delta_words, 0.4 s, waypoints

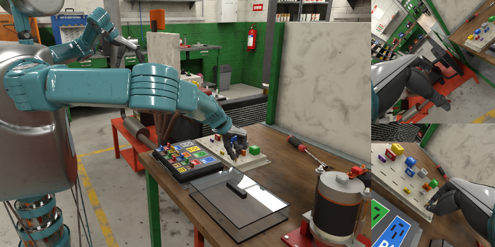R 159 434 826, 7 100 4, 86 -8 50, 0, tips 15 40 124, 17 55 125, 6 44 68. L -239 192 1179, 0 100 0, -87 0 -49, 96, tips 15 12 123, 21 -106 124, 4 -106 125. Base. Camera 480, -1 36 93, 100 2 0

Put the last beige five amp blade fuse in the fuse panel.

R left 26 up 36 near 6 cw 1t501512496i501489495m500500496 L right 0 B500500500
